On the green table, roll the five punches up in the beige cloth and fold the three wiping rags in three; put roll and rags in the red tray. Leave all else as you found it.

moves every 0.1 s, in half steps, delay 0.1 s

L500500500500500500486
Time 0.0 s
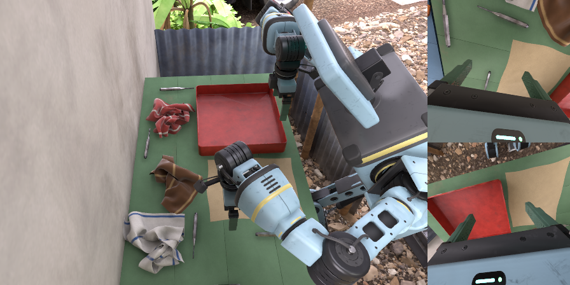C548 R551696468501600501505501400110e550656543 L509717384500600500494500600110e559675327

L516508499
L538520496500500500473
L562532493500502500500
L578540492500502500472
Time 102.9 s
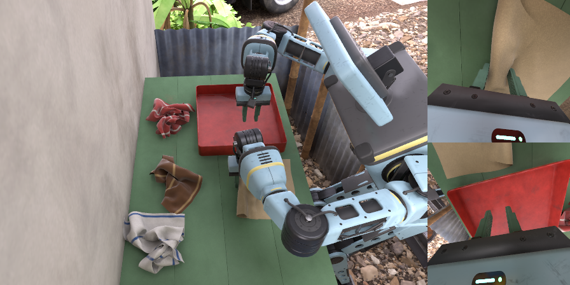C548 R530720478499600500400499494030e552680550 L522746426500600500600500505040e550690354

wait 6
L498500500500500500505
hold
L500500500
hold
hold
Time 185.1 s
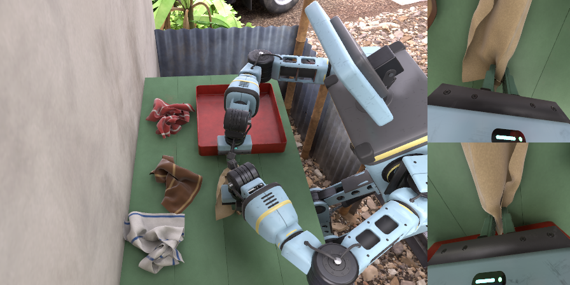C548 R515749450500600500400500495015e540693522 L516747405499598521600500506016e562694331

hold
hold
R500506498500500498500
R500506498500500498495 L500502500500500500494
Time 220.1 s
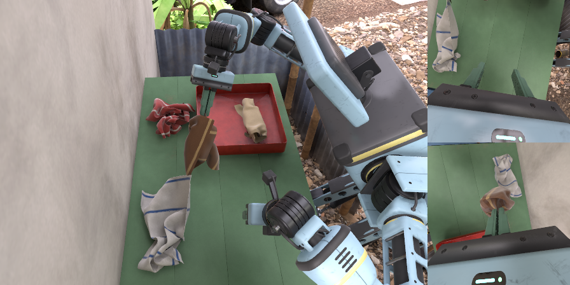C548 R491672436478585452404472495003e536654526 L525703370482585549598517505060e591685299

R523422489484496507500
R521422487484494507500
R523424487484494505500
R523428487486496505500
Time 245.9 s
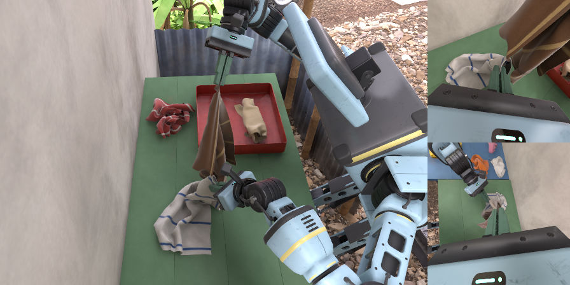C548 R499645430475573436407463494003e539648523 L496709398442561554568501573002e573687307

hold
hold
hold
hold
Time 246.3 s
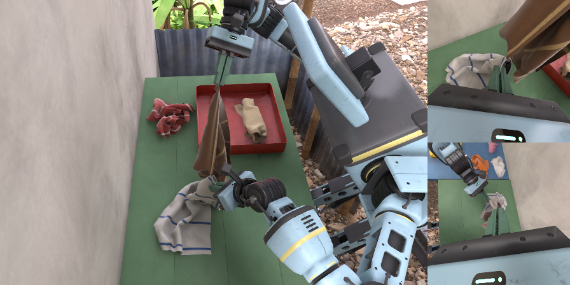C548 R499645430475573436407463494003e539648523 L496709398442561554568501573002e573687307

hold
hold
hold
hold
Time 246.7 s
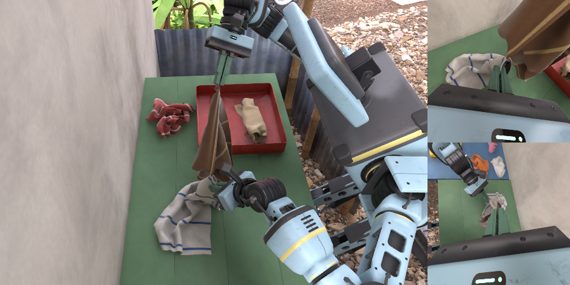C548 R499645430475573436407463494003e539648523 L496709398442561554568501573002e573687307

hold
hold
hold
hold
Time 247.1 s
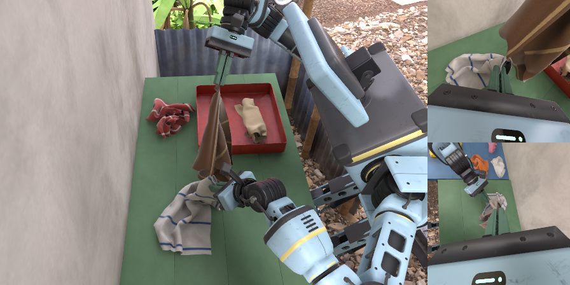C548 R499645430475573436407463494003e539648523 L496709398442561554568501573002e573687307

hold
hold
hold
hold
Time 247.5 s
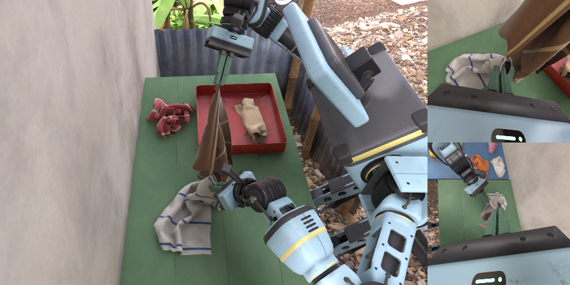C548 R499645430475573436407463494003e539648523 L496709398442561554568501573002e573687307

hold
hold
hold
hold
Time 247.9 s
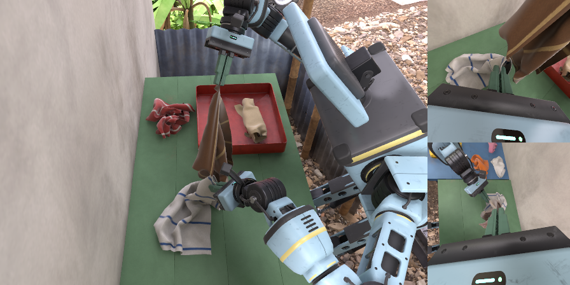C548 R499645430475573436407463494003e539648523 L496709398442561554568501573002e573687307

L498526490
L499534484
L499542480
L499538482
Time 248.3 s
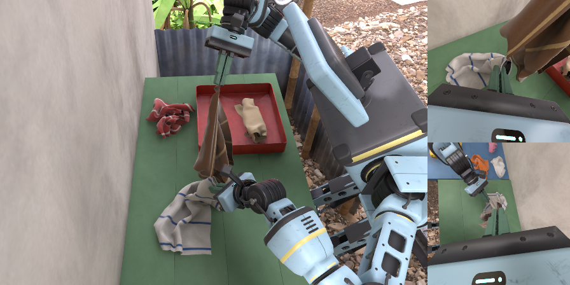C548 R499645430476573436407463494003e539648523 L496710397442561554568501573002e574687306

hold
hold
hold
hold
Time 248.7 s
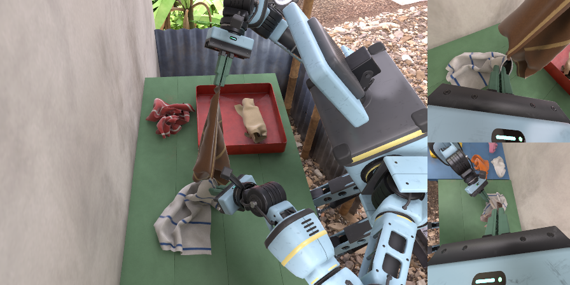C548 R499645430476573436407463494003e539648523 L496711396442561554568501573002e574688306

hold
hold
L499538482
L499546476
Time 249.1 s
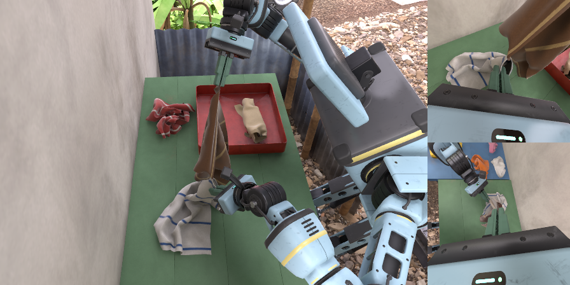C548 R499645430476573436407464494003e539648523 L496712396442561554568501573002e575688306

L499544478
hold
hold
hold
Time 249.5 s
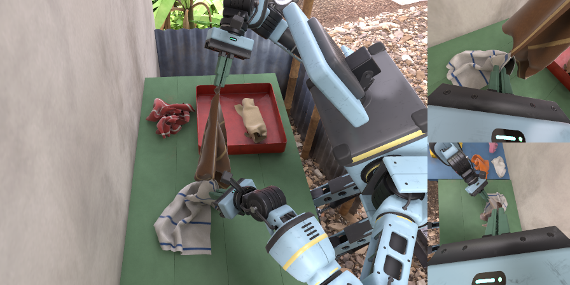C548 R499645430476573436407464494003e539648523 L496713395442561554568501573002e576689305

hold
hold
hold
hold
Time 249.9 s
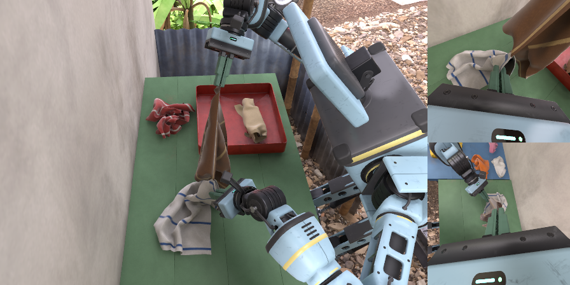C548 R499645430476573436407464494003e539648523 L496713395442561554568501573002e576689305

hold
hold
hold
hold
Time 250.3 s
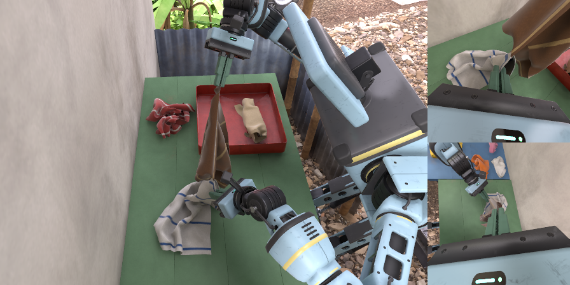C548 R499645430476573436407464494003e539648523 L496713395442561554568501573002e576689305

hold
hold
hold
hold
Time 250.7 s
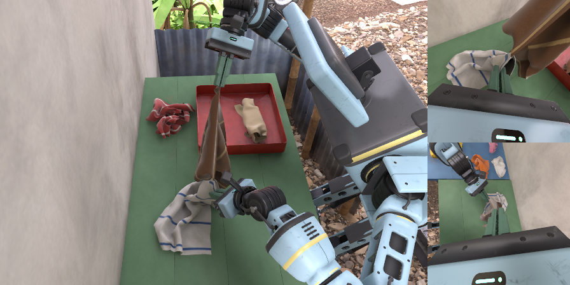C548 R499645430476573436407464494003e539648523 L496713395442561554568501573002e576689305

hold
hold
hold
hold
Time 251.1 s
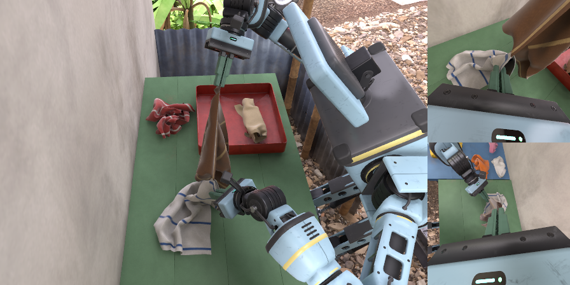C548 R499645430476573436407464494003e539648523 L496713395442561554568501573002e576689305

hold
hold
hold
hold
hold
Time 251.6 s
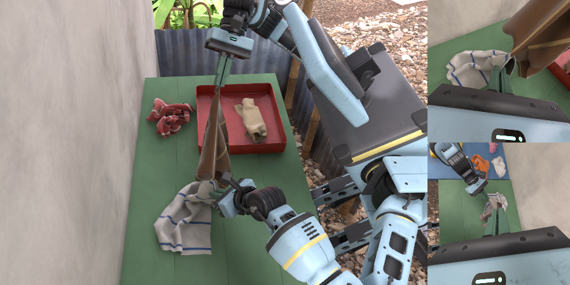C548 R499645430476573436407464494003e539648523 L496713395442561554568501573002e576689305

hold
hold
hold
hold
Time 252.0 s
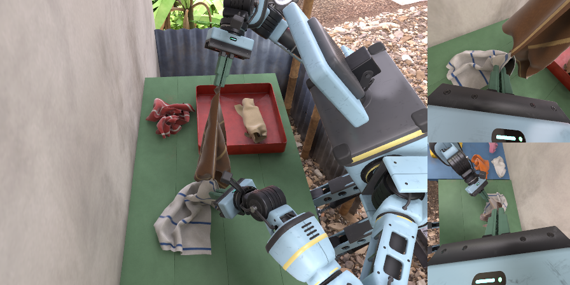C548 R499645430476573436407464494003e539648523 L496713395442561554568501573002e576689305

hold
R503470512494500502500 L498518496
R506470508492500500500 L498504504
R508472506 L499490512
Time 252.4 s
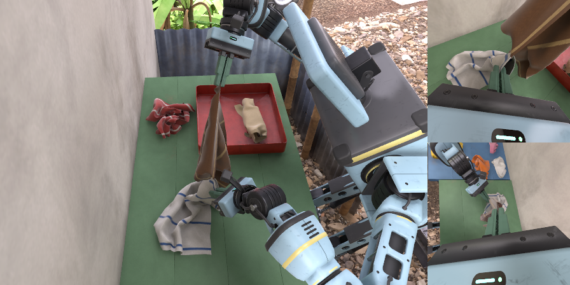C548 R500644429477572435407464494003e539648522 L496712396442562553568501573002e574688306

R510476504494502498500 L501478518
R512480501496500496500 L501466520
R512488495496498496500 L501460522e477474515
R512494491496498496500 L501458518e483474515
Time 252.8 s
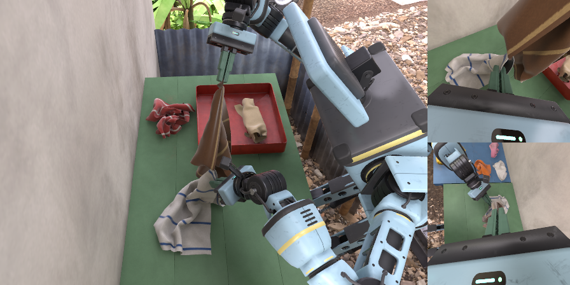C548 R502641429478571433406466495003e539647522 L496704400443564551567500574002e569684309

R514498491496500494500 L503460514e490480510
R523500487496498490500 L506464504e500484502
R535498482495498488500 L510468494500502500500
R549498478491498486500 L515472487500504500500
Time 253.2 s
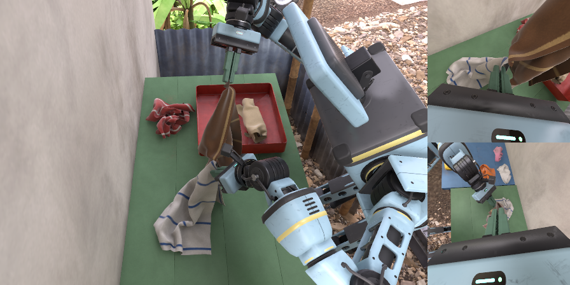C548 R507640426484570430404473495003e539647521 L498696401444565552567500574002e569680310

R559498477487496483500 L519472483500506500500
R563498477487496479500 L521476479500508500500
R563496477487496479500 L521478479500508500500
R557496481489498483500 L517482481500508500500
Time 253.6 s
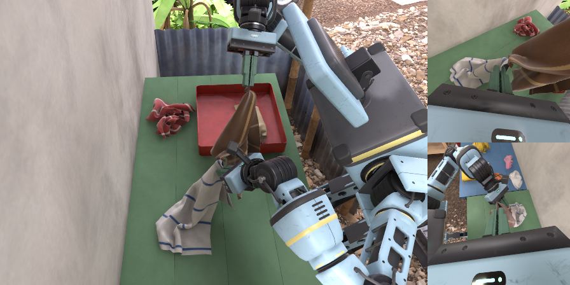C548 R520639421494564424401486495003e539649523 L502691397446564554571500570002e574680307

R545498486493498488500 L513484487500506500500
R524498491494498492500 L508492492
hold
hold
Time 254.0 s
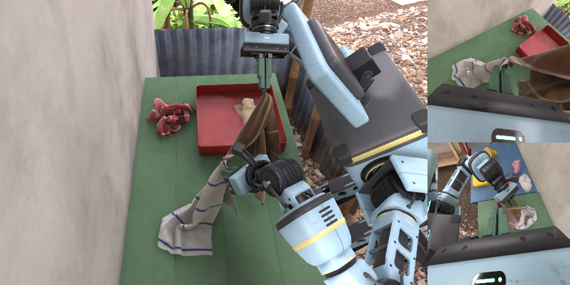C548 R526639419499561421401491495003e538650524 L504689395448565556573500568002e576680306

hold
hold
hold
hold
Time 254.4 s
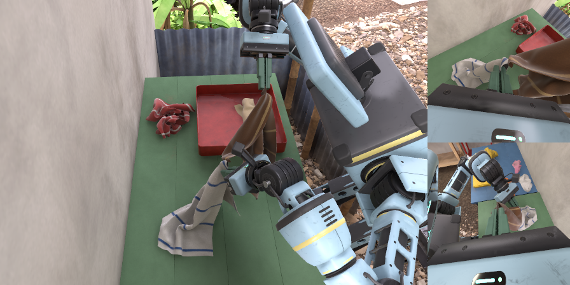C548 R526639419499561421401491495003e538650524 L504689395448565556573500568002e576680306

hold
hold
hold
hold
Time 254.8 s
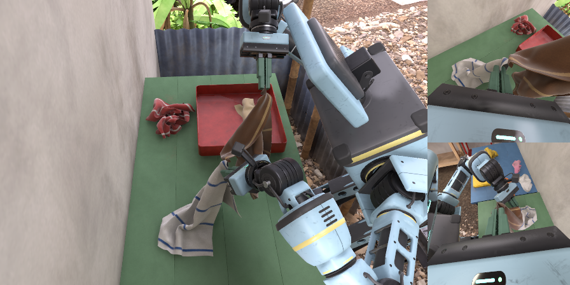C548 R526639419499561421401491495003e538650524 L504689395448565556573500568002e576680306

hold
hold
hold
hold
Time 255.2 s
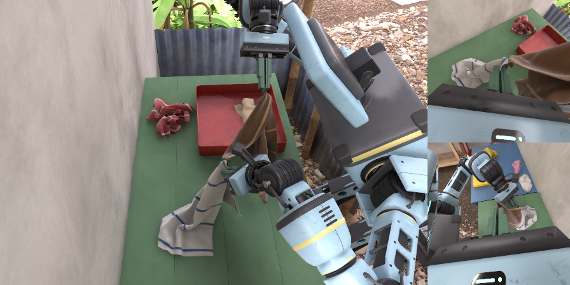C548 R526639419499561421401491495003e538650524 L504689395448565556573500568002e576680306

hold
hold
hold
hold
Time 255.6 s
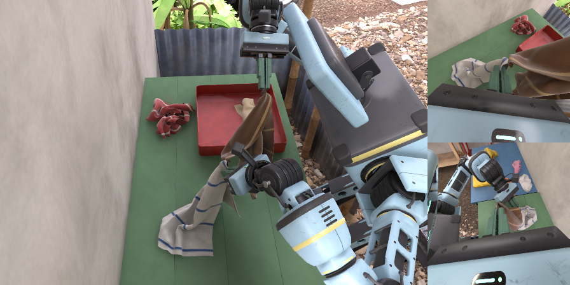C548 R526639419499561421401491495003e538650524 L504689395448565556573500568002e576680306

hold
hold
hold
hold
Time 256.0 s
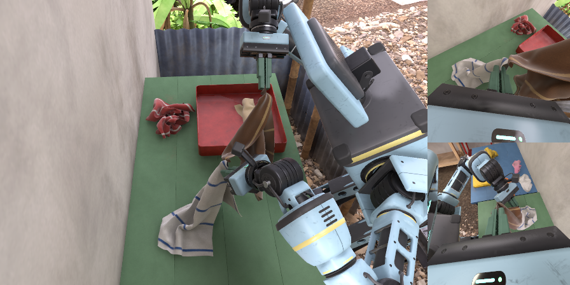C548 R526639419499561421401491495003e538650524 L504689395448565556573500568002e576680306

hold
hold
hold
hold
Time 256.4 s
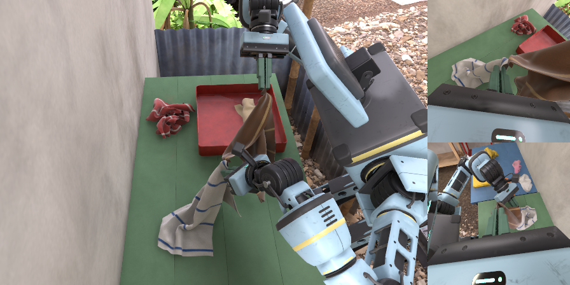C548 R526639419499561421401491495003e538650524 L504689395448565556573500568002e576680306

hold
hold
hold
hold
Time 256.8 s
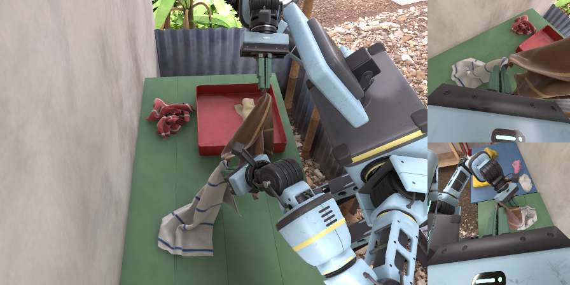C548 R526639419499561421401491495003e538650524 L504689395448565556573500568002e576680306

hold
hold
hold
hold
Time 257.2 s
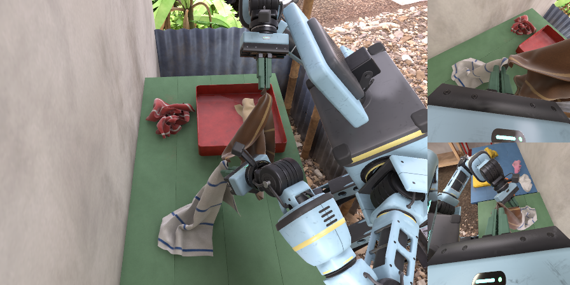C548 R526639419499561421401491495003e538650524 L504689395448565556573500568002e576680306

hold
hold
hold
hold
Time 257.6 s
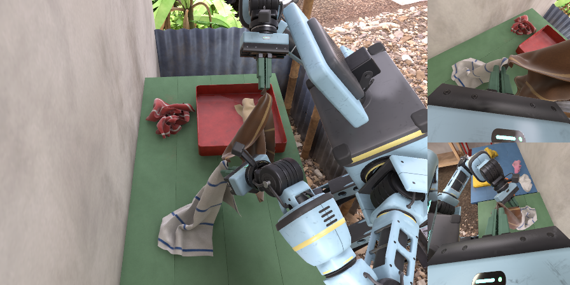C548 R526639419499561421401491495003e538650524 L504689395448565556573500568002e576680306

hold
hold
hold
hold
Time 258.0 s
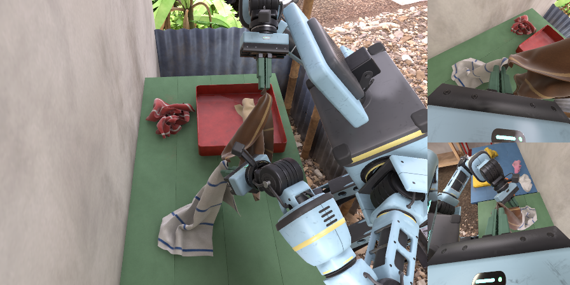C548 R526639419499561421401491495003e538650524 L504689395448565556573500568002e576680306

hold
hold
hold
hold
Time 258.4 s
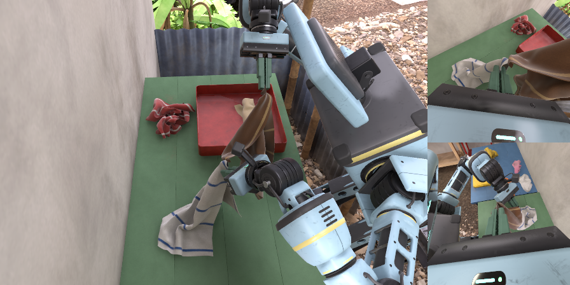C548 R526639419499561421401491495003e538650524 L504689395448565556573500568002e576680306

hold
hold
hold
hold
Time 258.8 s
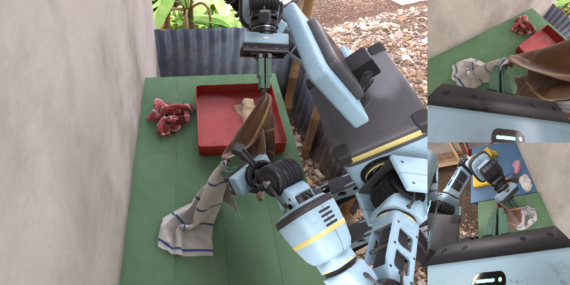C548 R526639419499561421401491495003e538650524 L504689395448565556573500568002e576680306

hold
hold
hold
hold
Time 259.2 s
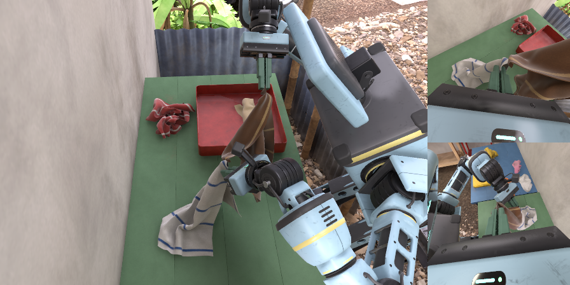C548 R526639419499561421401491495003e538650524 L504689395448565556573500568002e576680306

hold
hold
hold
hold
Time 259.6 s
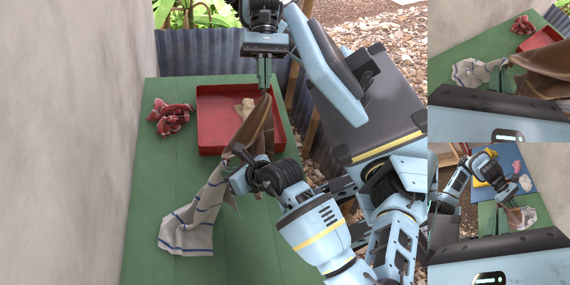C548 R526639419499561421401491495003e538650524 L504689395448565556573500568002e576680306

hold
hold
hold
hold
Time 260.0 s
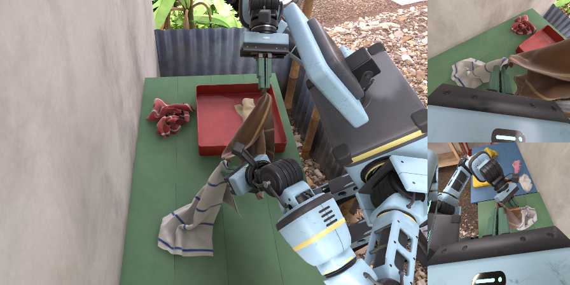C548 R526639419499561421401491495003e538650524 L504689395448565556573500568002e576680306

hold
hold
hold
hold
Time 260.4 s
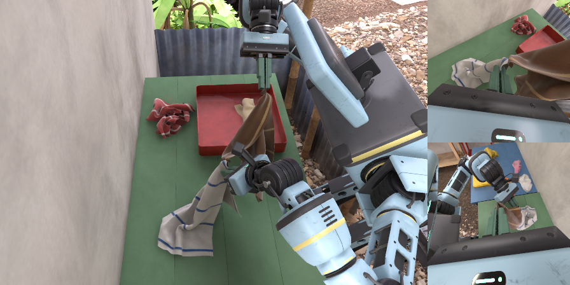C548 R526639419499561421401491495003e538650524 L504689395448565556573500568002e576680306

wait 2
R500502502 L498498502
R495504512502500498500 L485494517
R489508521 L470490533
R483512529502500496500 L460488546
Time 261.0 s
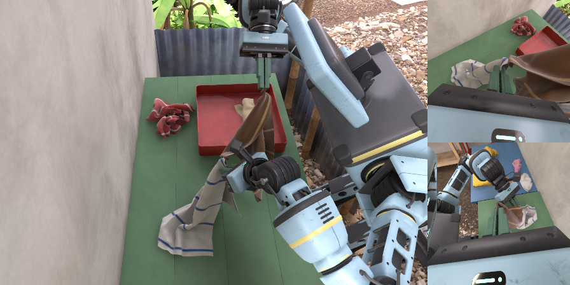C548 R525640421499562421400492495003e538651525 L501688399448565556573500568002e571679309

R482514533504500494500 L455488552e448482540
R487516527504500494500 L458488548e452480542
R491520520504500494500 L462490538e464486532
R498530510506500494500 L471496527
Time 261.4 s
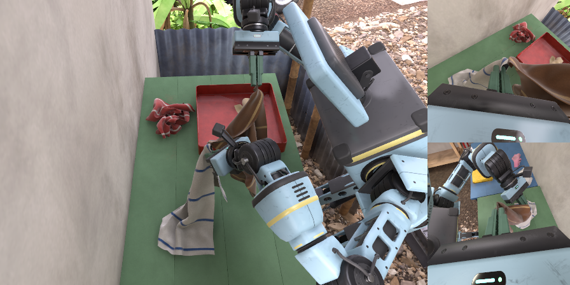C548 R522644427502564423400496494003e537654529 L491685409448565556573500568002e561675318

R502540502508500494500 L475500519
R506550498510500494500 L479502515500498500500
R506558498510500494500e498510508 L483504513498496500500
R506566498512500495500 L485506511498496500500
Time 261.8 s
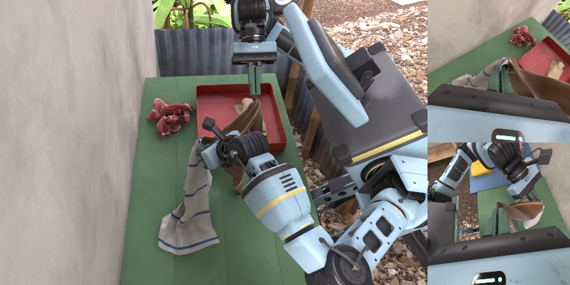C548 R523654427505569428400501494003e537656530 L487686413447565555572500569002e557674322

R506568496514500497500 L486506509498496498500
R506568494514500497500 L484508507
R504564494514500499500 L484510501498500498500
R500558494514500501500 L482514491496500498500
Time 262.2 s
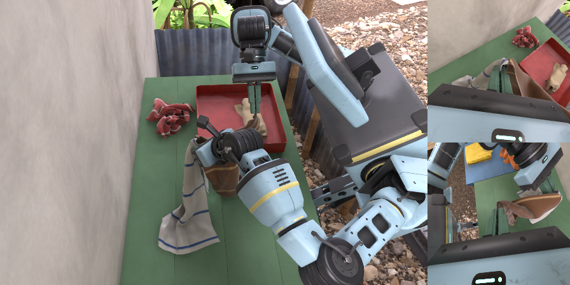C548 R525669426506576435400503494003e535660530 L483688414447567553571500571002e554674324

R496554492514500501500 L481518481496500496500
R494550490514500503500 L482526465496500496500
R493548486514500505500 L482532451496502496500
R493546484514500503500 L483536443496502496500
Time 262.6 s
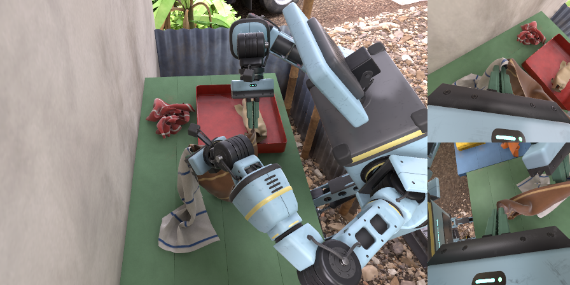C548 R524680424505583444400502494003e533661526 L479693407450570551571500570002e555677323

R489546483514500503500 L481540439494502494500e517516479
R487546483512500503500 L483540439494504494500e515510483
R487546481512502503500 L485540441494504496500
R487548479514502503500 L485542443494504496500
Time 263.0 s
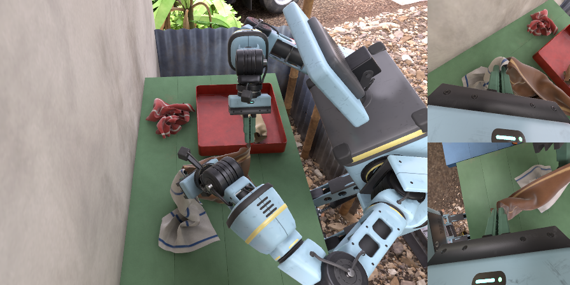C548 R521691420503588452400500495003e531662520 L476702394454574549573500568002e558681319

R483548479514500501500 L485544445494506496500
R477550479512500501500 L485546445492508496500
R475554477512500501500e494506462 L485548443492510496500
R473550477512500501500e494506456 L487546445494510496500
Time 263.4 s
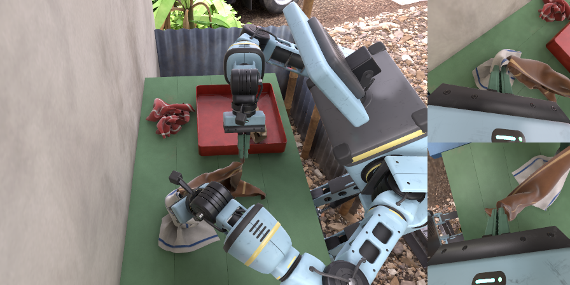C548 R517702415503592461400500494003e529663511 L472712381460578548577501564002e560686317

R473544477512500503500 L488546449494510496500
R479538481510500502500 L490538457494510496500
R483532485508502500500 L492530468496508496500
R490518492 L495518482
